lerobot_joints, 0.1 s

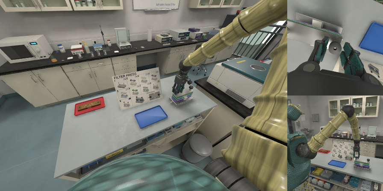R joints 148 31 -3 111 -40 -39 2, 659 -446 149, 0 0 -100, -18 98 0, 46. Torso joints 684. Base. Head -14 44. Camera 130 -20 686, 70 -17 -70, -24 -97 0
{"j1.pos": 147.6, "j2.pos": 30.9, "j3.pos": -3.4, "j4.pos": 110.6, "j5.pos": -40.2, "j6.pos": -39.0, "j7.pos": 2.2, "grip.pos": 41, "t1.pos": 684.1, "forward.pos": 0.0, "left.pos": 0.0, "turn_left.pos": 0.0, "pan.pos": -13.8, "tilt.pos": 44.0}

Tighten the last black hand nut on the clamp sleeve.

{"j1.pos": 147.8, "j2.pos": 36.5, "j3.pos": 0.6, "j4.pos": 110.7, "j5.pos": -48.2, "j6.pos": -42.9, "j7.pos": -17.8, "grip.pos": 41, "t1.pos": 683.9, "forward.pos": 0.0, "left.pos": 0.0, "turn_left.pos": 0.0, "pan.pos": -13.8, "tilt.pos": 44.0}
